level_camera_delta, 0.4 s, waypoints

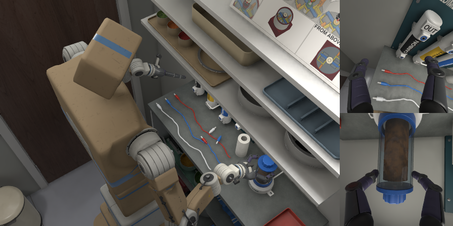R 350 1397 751, 81 45 37, -42 0 91, 74, tips 0 -48 146, 0 42 147. L -40 1369 1274, 69 61 38, 67 -36 -64, 126, tips 0 75 146, 0 -74 147. Base. Camera 1556, -3 80 60, 100 4 0

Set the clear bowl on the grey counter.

R501497500500497500484t500528496i500466492 L500500500 B500500500
